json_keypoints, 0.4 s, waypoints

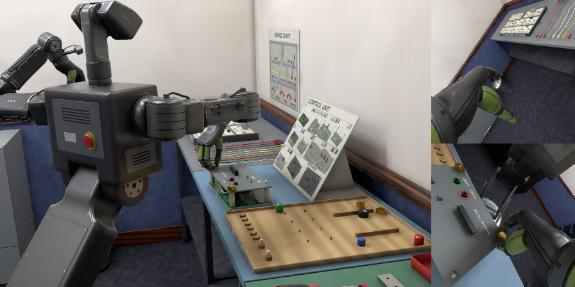R 449 -19 82, 0 -1 -100, -99 11 0, 18, tips 16 30 124, 23 62 125, 6 63 125, -10 40 64, -21 39 57. L 300 501 321, -1 0 -100, -94 -35 1, 96, tips 15 12 123, 21 -106 124, 4 -106 125, -13 -107 122, -28 -104 102. Base. Camera -821 -1066 579, 75 61 -25, 62 -78 -5
{"right": {"points": [448.9, -18.2, 201.9, 468.1, -21.0, 81.9, 430.0, -16.9, 81.8], "thumb": [15.5, 29.5, 123.9], "index": [23.4, 62.4, 124.7], "middle": [6.3, 63.2, 125.2], "ring": [-9.8, 40.0, 64.0], "little": [-21.2, 39.2, 57.4]}, "left": {"points": [300.9, 501.5, 440.8, 245.8, 481.1, 321.2, 354.7, 521.2, 320.5], "thumb": [15.1, 12.0, 123.1], "index": [21.1, -105.7, 124.2], "middle": [4.0, -106.2, 125.3], "ring": [-12.5, -106.9, 121.5], "little": [-28.1, -104.4, 102.2]}, "base": [0.0, 0.0, 0.000]}

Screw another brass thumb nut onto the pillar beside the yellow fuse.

{"right": {"points": [447.8, -17.9, 202.0, 458.3, -24.4, 82.1, 438.1, -12.7, 81.9], "thumb": [15.6, 39.3, 121.4], "index": [23.1, 59.9, 124.1], "middle": [6.1, 58.2, 123.2], "ring": [-9.7, 40.0, 59.3], "little": [-20.7, 40.1, 54.5]}, "left": {"points": [300.7, 501.3, 441.0, 245.7, 480.8, 321.3, 354.6, 520.9, 320.7]}, "base": [0.1, 0.0, 0.000]}
